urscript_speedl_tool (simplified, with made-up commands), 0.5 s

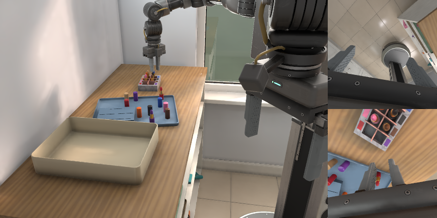R -61 527 1478, -1 100 1, 78 0 63, 27. L 162 259 370, 0 100 0, -43 0 90, 110. Base. Camera 1519, -1 46 89, 100 3 0

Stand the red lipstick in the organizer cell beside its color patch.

right: speedl(in_tool([-0.166, -0.067, 0.027, 0.00, 0.00, 0.00]), a=5)
right: rq_move(193)
left: speedl(in_tool([0.000, 0.000, 0.000, 0.00, 0.00, 0.00]), a=5)
left: rq_move(0)
set_base([0.000, 0.000, 0.000])
